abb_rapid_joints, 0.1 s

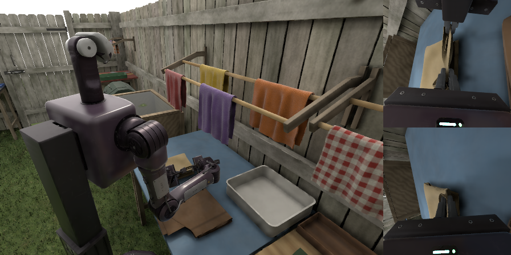R joints 2 1 12 91 -67 -40 87, 521 -111 62, 47 60 -64, -30 -58 -76, 3. L joints 54 -2 -124 86 35 -105 36, 411 -52 60, 80 29 -53, -30 -58 -76, 7. Torso joints 803. Base. Camera -299 -647 811, 74 51 -44, 56 -83 -1
T_ROB_R: MoveAbsJ [1.5,1.2,12.4,90.9,-66.8,-40.4,86.9], vmax, fine, tool0;
T_ROB_R: g_MoveTo 3.5;
T_ROB_L: MoveAbsJ [54.5,-1.8,-124.2,86.2,34.9,-105.2,36.4], vmax, fine, tool0;
T_ROB_L: g_MoveTo 6.8;
Set_torso [803.3];
Set_base [0.0,0.0,0.0];

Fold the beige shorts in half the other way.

T_ROB_R: MoveAbsJ [0.7,1.6,12.6,89.3,-65.2,-38.3,84.0], vmax, fine, tool0;
T_ROB_R: g_MoveTo 0.0;
T_ROB_L: MoveAbsJ [52.3,-3.2,-123.9,82.8,34.3,-104.7,36.4], vmax, fine, tool0;
T_ROB_L: g_MoveTo 4.8;
Set_base [0.1,0.1,0.0];
